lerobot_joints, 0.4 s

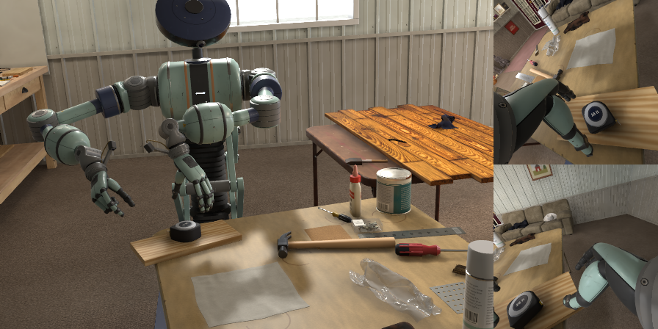R joints 63 69 -77 111 -131 30 -88, 587 -237 828, 21 68 -71, 96 -28 1, 40, tips 15 9 124, 16 84 125, 6 43 74, -10 41 66. L joints 86 0 -89 75 62 -104 122, 566 -55 823, -11 -13 -98, -64 -75 17, 96, tips 15 10 124, 21 -103 125, 4 -105 125, -12 -104 122. Torso joints 280. Camera 2137 18 1411, -95 6 -30, 8 99 -6
{"right_j1.pos": 63.1, "right_j2.pos": 68.5, "right_j3.pos": -76.5, "right_j4.pos": 111.2, "right_j5.pos": -131.0, "right_j6.pos": 29.8, "right_j7.pos": -88.5, "right_grip.pos": 41, "right_thumb_x.pos": 15.0, "right_thumb_y.pos": 9.1, "right_thumb_z.pos": 124.1, "right_index_x.pos": 15.5, "right_index_y.pos": 83.8, "right_index_z.pos": 125.3, "right_middle_x.pos": 6.3, "right_middle_y.pos": 43.4, "right_middle_z.pos": 73.8, "right_ring_x.pos": -10.0, "right_ring_y.pos": 40.5, "right_ring_z.pos": 65.7, "left_j1.pos": 85.6, "left_j2.pos": 0.1, "left_j3.pos": -89.2, "left_j4.pos": 75.1, "left_j5.pos": 62.0, "left_j6.pos": -104.3, "left_j7.pos": 121.9, "left_grip.pos": 100, "left_thumb_x.pos": 14.6, "left_thumb_y.pos": 10.3, "left_thumb_z.pos": 123.6, "left_index_x.pos": 21.0, "left_index_y.pos": -102.9, "left_index_z.pos": 124.9, "left_middle_x.pos": 4.4, "left_middle_y.pos": -105.4, "left_middle_z.pos": 125.3, "left_ring_x.pos": -12.5, "left_ring_y.pos": -103.9, "left_ring_z.pos": 121.9, "t1.pos": 280.2}

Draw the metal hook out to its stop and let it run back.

{"right_j1.pos": 65.1, "right_j2.pos": 69.8, "right_j3.pos": -77.7, "right_j4.pos": 111.9, "right_j5.pos": -128.8, "right_j6.pos": 29.7, "right_j7.pos": -89.6, "right_grip.pos": 41, "right_thumb_x.pos": 15.2, "right_thumb_y.pos": 8.9, "right_thumb_z.pos": 124.1, "right_index_x.pos": 15.6, "right_index_y.pos": 84.0, "right_index_z.pos": 125.3, "right_middle_x.pos": 6.3, "right_middle_y.pos": 43.0, "right_middle_z.pos": 73.3, "right_ring_x.pos": -10.0, "right_ring_y.pos": 40.6, "right_ring_z.pos": 65.8, "left_j1.pos": 93.6, "left_j2.pos": 4.1, "left_j3.pos": -94.1, "left_j4.pos": 84.9, "left_j5.pos": 72.4, "left_j6.pos": -103.7, "left_j7.pos": 128.4, "left_grip.pos": 100, "left_thumb_x.pos": 15.0, "left_thumb_y.pos": 12.0, "left_thumb_z.pos": 123.2, "left_index_x.pos": 21.0, "left_index_y.pos": -105.1, "left_index_z.pos": 124.3, "left_middle_x.pos": 4.4, "left_middle_y.pos": -105.8, "left_middle_z.pos": 125.2, "left_ring_x.pos": -12.5, "left_ring_y.pos": -107.2, "left_ring_z.pos": 121.9, "t1.pos": 278.5}
